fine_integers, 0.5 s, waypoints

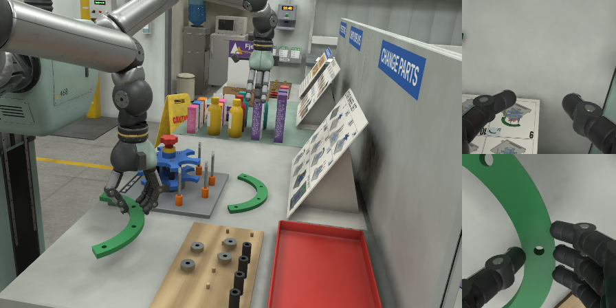R 392 -249 79, -1 0 -100, 77 64 -1, 23, tips 0 -21 145, 23 18 146, 0 20 146, -23 18 146. L 588 325 215, 0 -1 -100, 0 100 -1, 41, tips 0 30 145, 23 -102 129, 0 -28 146, -23 -100 131. Base. Camera 704 -1021 495, -13 93 -34, 98 16 6
39153,-24902,7948,-13291,-28364,30,2347,0,-2108,14457,2303,1839,14606,0,2008,14643,-2303,1844,14610,58817,32511,21536,-38,31415,-153,4056,0,3019,14494,2303,-10212,12942,0,-2807,14639,-2303,-10046,13112,0,0,0

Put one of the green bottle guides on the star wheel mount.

43781,-13005,17473,-15578,-27190,220,860,0,-632,13933,2303,1131,14409,0,1073,14354,-2303,1122,14396,58865,32634,21472,-38,31415,-189,4128,0,3043,14520,2303,-10154,12969,0,-2839,14634,-2303,-10364,12800,-1,-2,0
